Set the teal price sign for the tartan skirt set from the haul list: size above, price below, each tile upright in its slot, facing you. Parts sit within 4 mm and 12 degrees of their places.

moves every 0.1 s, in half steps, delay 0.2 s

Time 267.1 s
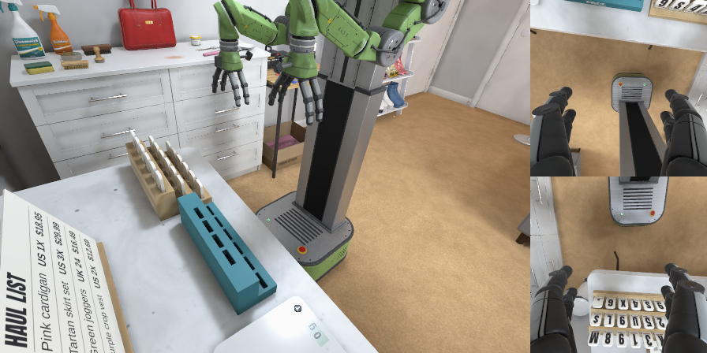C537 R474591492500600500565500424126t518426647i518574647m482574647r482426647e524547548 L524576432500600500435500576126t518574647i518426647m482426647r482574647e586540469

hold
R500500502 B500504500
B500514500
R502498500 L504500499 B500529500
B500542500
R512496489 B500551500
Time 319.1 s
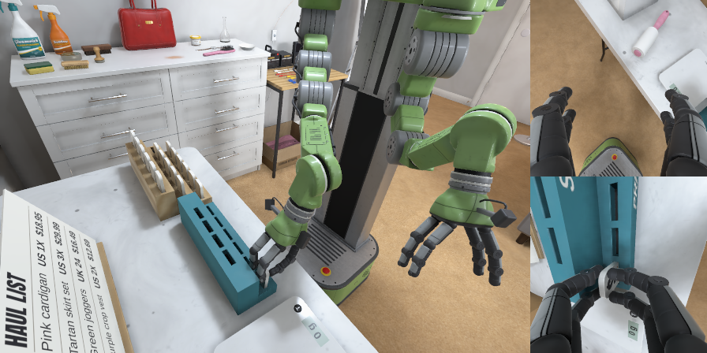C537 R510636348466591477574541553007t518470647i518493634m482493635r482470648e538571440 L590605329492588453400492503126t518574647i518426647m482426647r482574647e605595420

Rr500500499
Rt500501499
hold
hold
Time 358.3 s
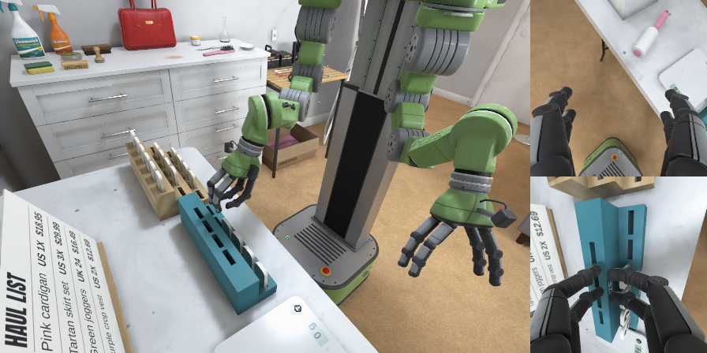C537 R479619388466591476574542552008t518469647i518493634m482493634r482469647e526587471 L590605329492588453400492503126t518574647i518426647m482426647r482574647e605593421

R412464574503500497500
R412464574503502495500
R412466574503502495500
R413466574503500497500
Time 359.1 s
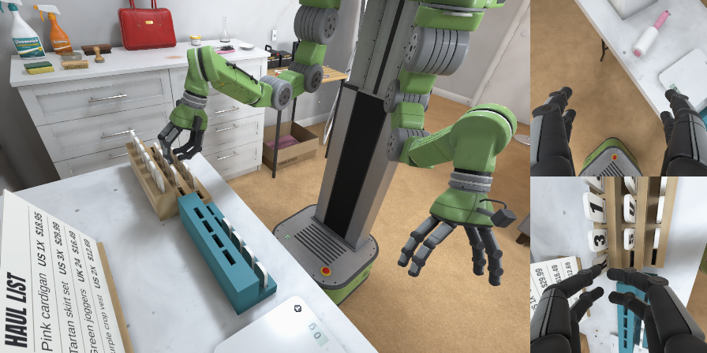C537 R441605419471594480577535554008t518469647i518493634m482493634r482469647e508580480 L590605329492588453400492503126t518574647i518426647m482426647r482574647e605593421

R438474555501502498500
R444476549
R449480544
R455482540500500500500
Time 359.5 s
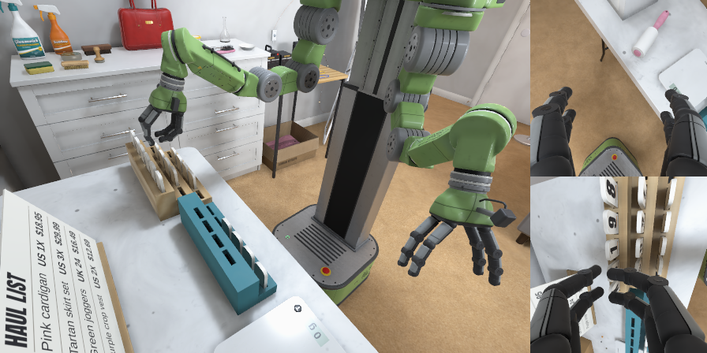C537 R429600429473594481578533554008t518469647i518493634m482493634r482469647e500575483 L590605329492588453400492503126t518574647i518426647m482426647r482574647e605593421

R459484535
R467492531
R471498526
R479506522
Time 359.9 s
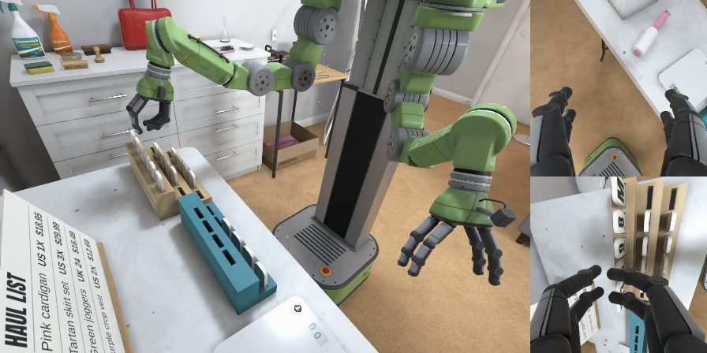C537 R420597437474595481578533554008t518469647i518493634m482493634r482469647e494572485 L590605329492588453400492503126t518574647i518426647m482426647r482574647e605593421

R484512517
R490516511
R495514505
R499510504
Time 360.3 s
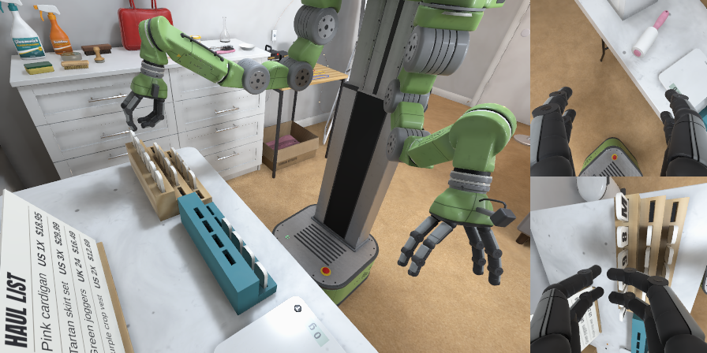C537 R415599441473594481578533554008t518469647i518493634m482493634r482469647e493572487 L590605329492588453400492503126t518574647i518426647m482426647r482574647e605593421

R500502502500500500500
hold
R502498501
hold
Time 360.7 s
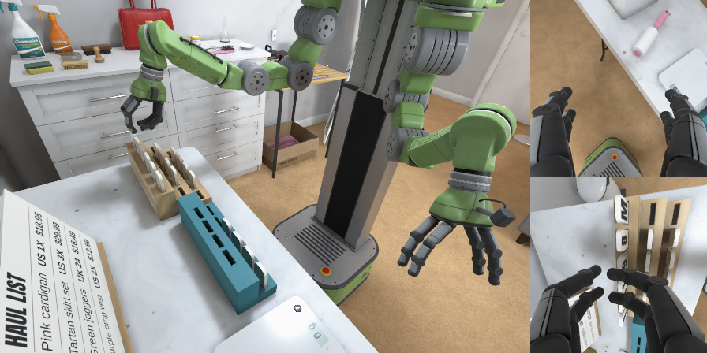C537 R415601441473595481578533554008t518469647i518493634m482493634r482469647e493573487 L590605329492588453400492503126t518574647i518426647m482426647r482574647e605593421

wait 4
R502498500
hold
hold
hold
R502510501
R502522501
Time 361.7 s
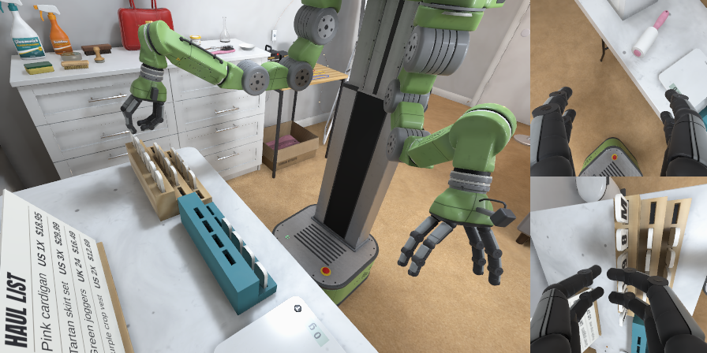C537 R415601441473595481578533554008t518469647i518493634m482493634r482469647e493573487 L590605329492588453400492503126t518574647i518426647m482426647r482574647e605593421

R502538500
R502550500
R502558500
R500556502
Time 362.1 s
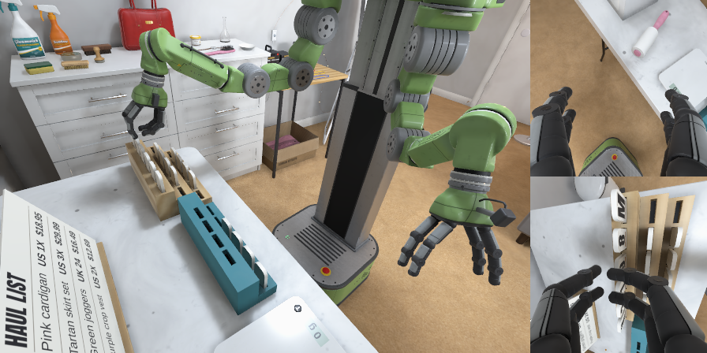C537 R415609440474595481578532554008t518469647i518493634m482493634r482469647e494577487 L590605329492588453400492503126t518574647i518426647m482426647r482574647e605593421

R500546502
R500536502
R500524502
R500514502
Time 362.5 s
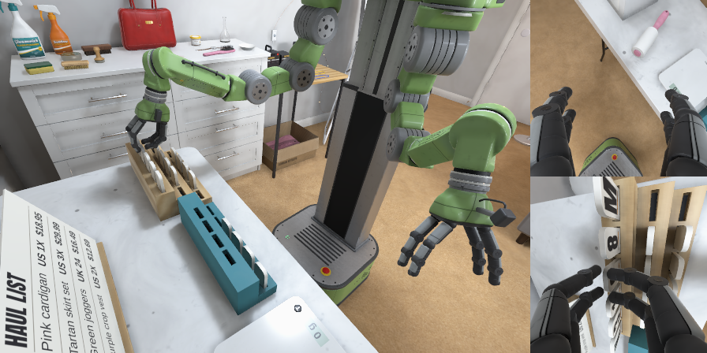C537 R415618440474595481578532554008t518469647i518493634m482493634r482469647e495582488 L590605329492588453400492503126t518574647i518426647m482426647r482574647e605593421

hold
hold
hold
Rt500504501i500499499m500499499r500502501
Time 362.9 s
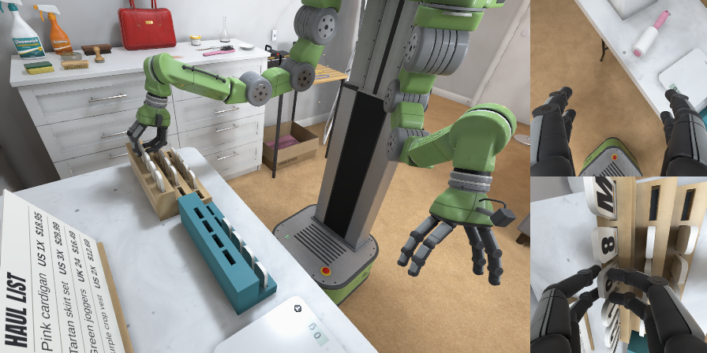C537 R414620440473595481578533554008t518469647i518493634m482493634r482469647e496583488 L590605329492588453400492503126t518574647i518426647m482426647r482574647e605593421

hold
Rt500504500
Rt500505500r500503500
Rt500506500r500504500
Ri500498499
